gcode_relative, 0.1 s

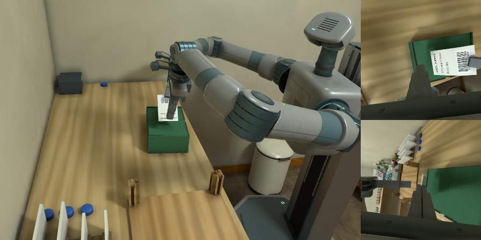R 613 -79 181, 21 87 -44, 4 -46 -89, 0. L 606 53 167, 12 -20 -97, 4 -98 21, 0. Base. Camera 662 1001 711, -8 -86 -51, -100 6 7

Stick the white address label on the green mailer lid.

T1 G91 G1 X0.8 Y0.7 Z-12.9 A0.0 B0.0 C0.0 S0.1
T2 G91 G1 X1.1 Y-21.4 Z-11.8
